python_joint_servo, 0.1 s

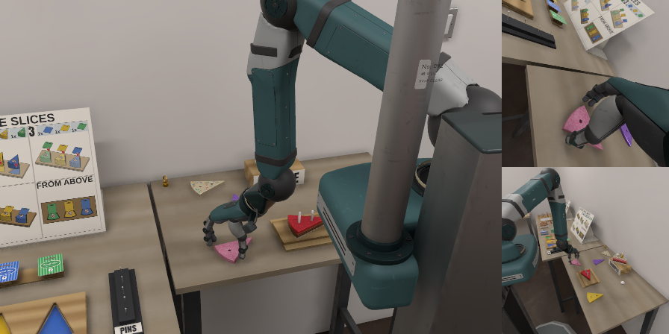R joints -47 60 125 -42 0, 346 326 26, 0 0 -100, 69 73 0, 70, tips 15 4 124, 21 89 126, 4 90 126. Torso joints 770. Base. Camera -562 445 785, 84 -16 -51, -17 -98 2
arm.servo_j([-0.816, 1.047, 2.183, -0.739, 0.003])
arm.gripper.move(0.070)
arm.move_thumb(0.015, 0.004, 0.124)
arm.move_index(0.021, 0.089, 0.126)
arm.move_middle(0.004, 0.090, 0.126)
torso.move(0.770)
base.move(0.000, 0.000, 0.000)

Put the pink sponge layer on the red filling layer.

arm.servo_j([-0.815, 1.083, 2.162, -0.757, 0.003])
arm.gripper.move(0.071)
